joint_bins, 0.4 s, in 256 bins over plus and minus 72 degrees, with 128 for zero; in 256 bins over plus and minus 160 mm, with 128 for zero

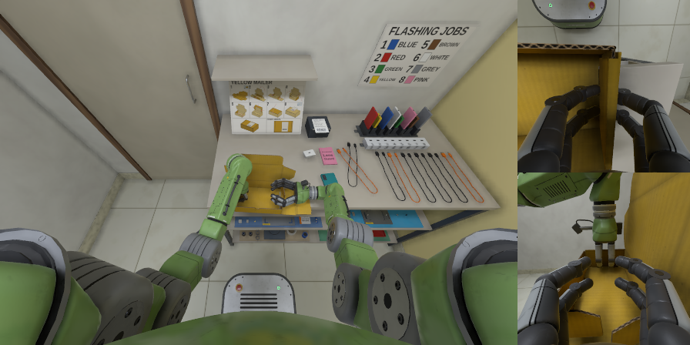R joints 17 6 37 16 124 -125 12, 480 -66 88, 5 100 -6, 100 -5 -1, 34, tips 19 -25 146, 18 25 147, -18 25 146, -18 -25 146. L joints -17 3 26 70 36 -125 -34, 493 105 19, 0 14 -99, 7 99 14, 7, tips 18 11 144, 18 -12 144, -18 -12 144, -18 11 144. Torso joints 809. Base. Head 0 56. Camera 104 0 803, 56 0 -83, 0 -100 0

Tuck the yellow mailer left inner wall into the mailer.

130 120 136 131 129 128 131 69 128 128 128 128 128 128 128 129 128 128 128 129 128 128 128 128 128 128 128 12 128 129 128 128 127 129 128 128 128 128 131 129 128 128 128 128 128 128
